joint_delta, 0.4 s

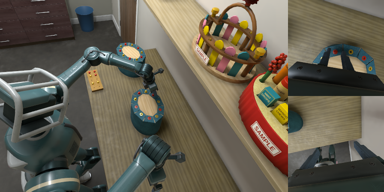R joints -14 140 38 92 -41 100 -151, 385 -288 413, 0 0 -100, 0 -100 0, 110. L joints 109 32 -107 74 -86 73 -138, 624 204 202, 34 0 -94, 0 -100 0, 34. Torso joints 345. Base. Camera 263 -437 1080, 26 56 -79, 94 -33 7

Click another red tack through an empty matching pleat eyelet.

R500500500501500500500500 L484503495509487482509500 B500500500
